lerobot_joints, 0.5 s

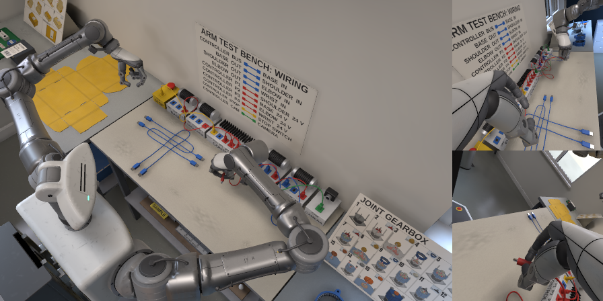R joints 76 54 -67 118 108 -57 -44, 534 -43 955, 14 5 -99, -42 91 -1, 0, tips 18 41 121, 19 61 122, 7 49 67, -11 47 60. L joints 44 93 -20 101 131 -80 -14, 521 421 1122, -25 -23 -94, -68 74 0, 10, tips 17 -32 122, 18 -70 124, 7 -47 80, -11 -44 71. Torso joints 674. Base. Camera 11 -544 2058, 45 42 -79, 68 -73 0
{"right_j1.pos": 76.4, "right_j2.pos": 54.5, "right_j3.pos": -67.4, "right_j4.pos": 118.3, "right_j5.pos": 107.8, "right_j6.pos": -57.2, "right_j7.pos": -44.0, "right_grip.pos": 0, "right_thumb_x.pos": 18.1, "right_thumb_y.pos": 40.5, "right_thumb_z.pos": 121.3, "right_index_x.pos": 19.1, "right_index_y.pos": 61.5, "right_index_z.pos": 122.0, "right_middle_x.pos": 7.2, "right_middle_y.pos": 48.5, "right_middle_z.pos": 67.3, "right_ring_x.pos": -10.7, "right_ring_y.pos": 46.7, "right_ring_z.pos": 60.0, "left_j1.pos": 43.7, "left_j2.pos": 93.3, "left_j3.pos": -20.2, "left_j4.pos": 100.9, "left_j5.pos": 131.2, "left_j6.pos": -80.1, "left_j7.pos": -14.3, "left_grip.pos": 10, "left_thumb_x.pos": 16.7, "left_thumb_y.pos": -32.2, "left_thumb_z.pos": 121.8, "left_index_x.pos": 18.2, "left_index_y.pos": -69.6, "left_index_z.pos": 123.8, "left_middle_x.pos": 7.1, "left_middle_y.pos": -47.3, "left_middle_z.pos": 79.9, "left_ring_x.pos": -10.8, "left_ring_y.pos": -43.8, "left_ring_z.pos": 71.3, "t1.pos": 674.1, "forward.pos": 0.0, "left.pos": 0.0, "turn_left.pos": 0.0}

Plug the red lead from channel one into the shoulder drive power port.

{"right_j1.pos": 74.5, "right_j2.pos": 44.3, "right_j3.pos": -72.3, "right_j4.pos": 119.9, "right_j5.pos": 65.5, "right_j6.pos": -45.3, "right_j7.pos": -18.4, "right_grip.pos": 0, "right_thumb_x.pos": 21.1, "right_thumb_y.pos": 69.6, "right_thumb_z.pos": 105.4, "right_index_x.pos": 25.9, "right_index_y.pos": 34.4, "right_index_z.pos": 103.0, "right_middle_x.pos": 7.2, "right_middle_y.pos": 48.6, "right_middle_z.pos": 67.2, "right_ring_x.pos": -10.7, "right_ring_y.pos": 46.8, "right_ring_z.pos": 60.0, "left_j1.pos": 43.7, "left_j2.pos": 93.3, "left_j3.pos": -20.2, "left_j4.pos": 101.0, "left_j5.pos": 131.2, "left_j6.pos": -80.1, "left_j7.pos": -14.3, "left_grip.pos": 10, "left_thumb_x.pos": 16.5, "left_thumb_y.pos": -31.9, "left_thumb_z.pos": 121.8, "left_index_x.pos": 18.2, "left_index_y.pos": -69.2, "left_index_z.pos": 123.8, "left_middle_x.pos": 7.1, "left_middle_y.pos": -47.4, "left_middle_z.pos": 80.0, "left_ring_x.pos": -10.8, "left_ring_y.pos": -43.8, "left_ring_z.pos": 71.4, "t1.pos": 674.1, "forward.pos": 0.0, "left.pos": 0.0, "turn_left.pos": 0.0}
